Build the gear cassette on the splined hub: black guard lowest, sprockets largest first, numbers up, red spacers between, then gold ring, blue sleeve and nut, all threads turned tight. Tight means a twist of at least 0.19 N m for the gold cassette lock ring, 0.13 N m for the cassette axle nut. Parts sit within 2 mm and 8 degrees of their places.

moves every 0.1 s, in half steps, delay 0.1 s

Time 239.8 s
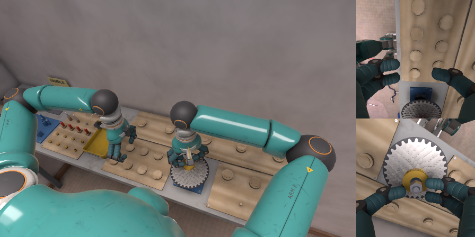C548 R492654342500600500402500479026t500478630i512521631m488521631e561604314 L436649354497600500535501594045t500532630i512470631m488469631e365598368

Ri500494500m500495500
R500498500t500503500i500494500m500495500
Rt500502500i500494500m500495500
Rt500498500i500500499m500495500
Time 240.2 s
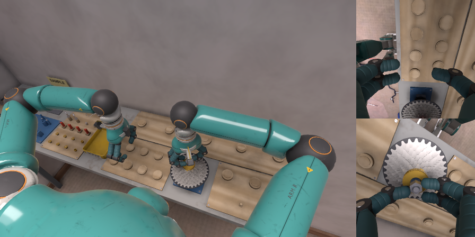C548 R492654342500600500402500479014t500484630i512515632m488515631e561604314 L436649354497600500535501594045t500532630i512470631m488469631e365598368

Rm500495500
Rm500495500
Rm500495500
Rm500495500
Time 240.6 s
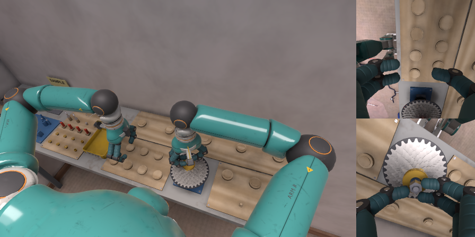C548 R492654342500600500402500479013t500482630i512516631m488509631e561604314 L436649354497600500535501594045t500532630i512470631m488469631e365598368

Rt500506497i500495498m500497498
Rt500512493i500491495m500494495
Rt500515491i500488493m500492493
Rt500512493m500493495
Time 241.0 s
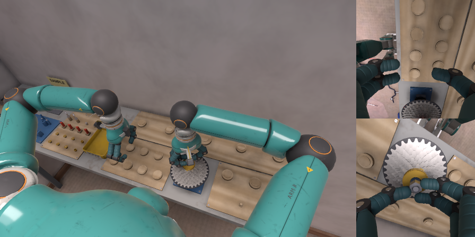C548 R492654342500600500402500479006t500486628i512514630m488504629e561603314 L436649354497600500535501594045t500532630i512470631m488469631e365598368

Rt500513493i500486494m500494498
Ri500485493
Rt500513493i500484493
R497502499t500513492i500483492m500497499
R497502499500502500500
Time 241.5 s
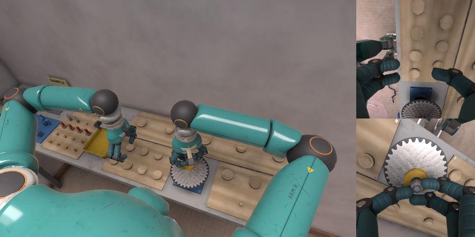C548 R492653342500600500402500479002t500488629i512515631m488498626e561603314 L437649354497600500535501594045t500532630i512470631m488469631e365598368

R499502498500516500500
R499502498500530500500
R499504498498536501500
R499504498498536501500
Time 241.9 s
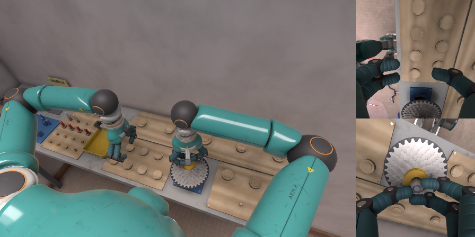C548 R492653342500600500400500494002t500488629i512515631m488497626e562603314 L436649354497600500535501594045t500532630i512470631m488469631e365598368

R499502498498536501500
R497502499500536500500
R497504499500538500500
R497504499500538500500e500494500
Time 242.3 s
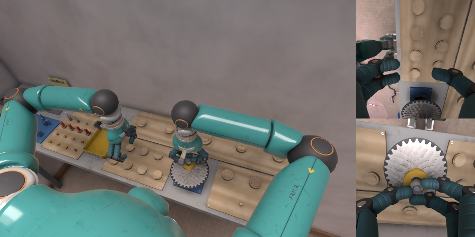C548 R492653342500600500402500521002t500487629i512515631m488497626e562604314 L437649354497600500535501594045t500532630i512470631m488469631e365598368

R497502499498538501500
R497502499498536501500
R497504499500536500500
R497502499500538500500
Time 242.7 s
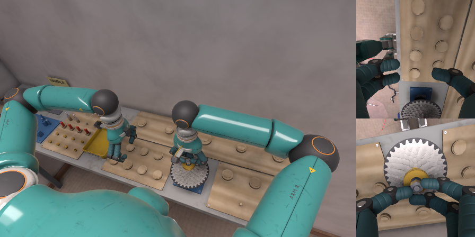C548 R493653341500600500412500547002t500487629i512515632m488497626e562603314 L437649354497600500535501594045t500532630i512470631m488469631e365598368

R497502499498538501500t500514492i500482491m500497499
R498504501498538501500
R498504501500536500500
R498504501500536500500
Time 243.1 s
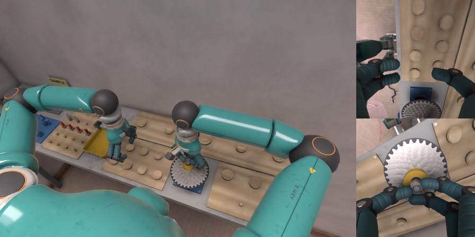C548 R493653341500600500429500570001t500487629i512515632m488497626e562603314 L437649354497600500535501594045t500532630i512470631m488469631e365598368

R498504501498538501500
R498504501498538501500
R498504501500538500500
R498504501500538500500
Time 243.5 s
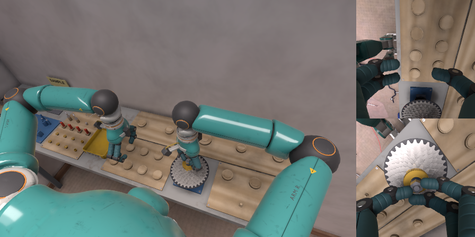C548 R493653341500600500451500587001t500487629i512515632m488497626e562603313 L437649354497600500535501594045t500532630i512470631m488469631e365598368

R498504501500538500500
R498504501498538501500
R498504501498536501500
R498504501500536500500
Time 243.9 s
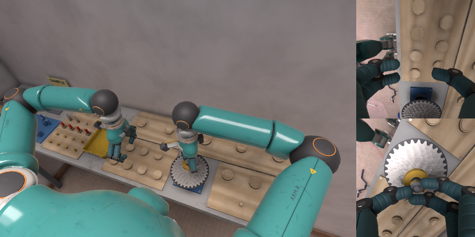C548 R493653341499600500477500597001t500487629i512515632m488497626e562603313 L437649354497600500535501594045t500532630i512470631m488469631e365598368

R498504501499538498500
R498504501498538501500
R498504501498538501500
R498504501500538500500i500482489m500497497
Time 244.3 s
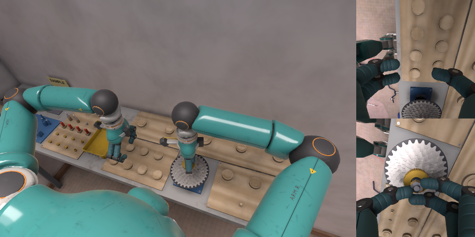C548 R493653340500600500504500600001t500487630i512515632m488497627e562603313 L436649354497600500535501594045t500532630i512470631m488469631e365598368

R498504501500536500500
R498504501500534500500
R499504503500522500500
hold
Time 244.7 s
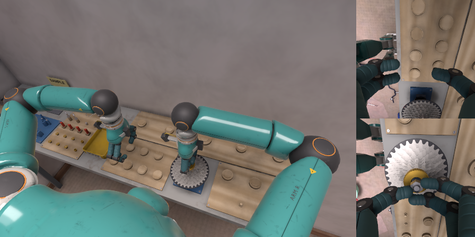C548 R492653340500600500529500596001t500487630i512515632m488497626e562603313 L436649354497600500535501594045t500532630i512470631m488469631e365598368

hold
R499504503498518501500
R499504503498532501500
R498504501500538500500
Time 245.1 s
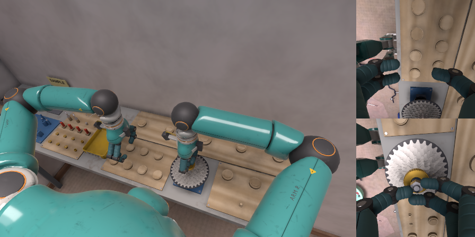C548 R492653340500600500538500592001t500487630i512515632m488497626e562603313 L436649354497600500535501594045t500532630i512470631m488469631e365598368

R498504501500538500500
R499504503498538501500
R499504503498538501500
R499504503500538500500
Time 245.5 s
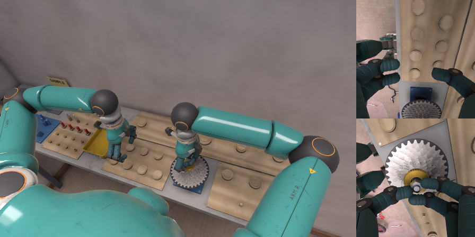C548 R492653340500600500562500578001t500487630i512515632m488497626e562603314 L436649354497600500535501594045t500532630i512470631m488469631e365598368

R499504503500538500500
R499504503498538501500
R499504503498536501500
R501504502500524500500
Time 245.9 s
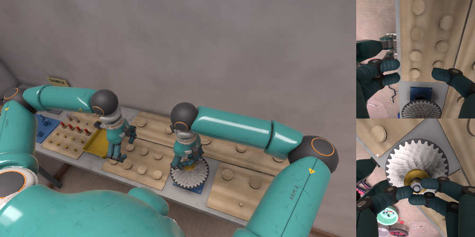C548 R492653340499600500581500558001t500487630i512515632m488497626e562603314 L436649354497600500535501594045t500532630i512470631m488469631e365598368

hold
hold
R501504502497514499500e499494503
R501504502497526499500
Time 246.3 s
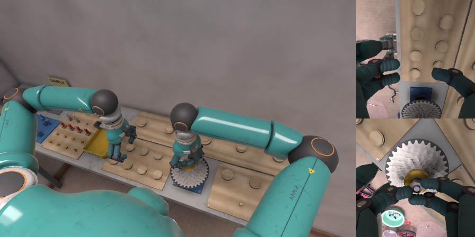C548 R492653340500600500586500552001t500487630i512515632m488497626e562603314 L436649354497600500535501594045t500532630i512470631m488469631e365598368

R501504502500530500500
R501504502500530500500
R501504502500520500500
hold
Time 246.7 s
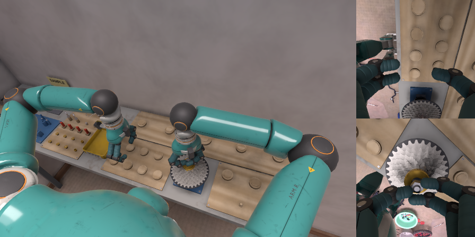C548 R491653340500600500594500533001t500487630i512515632m488497626e562603314 L436649354497600500535501594045t500532630i512470631m488469631e365598368

hold
R500500500500500500500
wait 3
Rt500512493i500484490m500498498
R501502502t500505497i500493496m500499499
R503504501500502500500t500499500i500501500m500501500
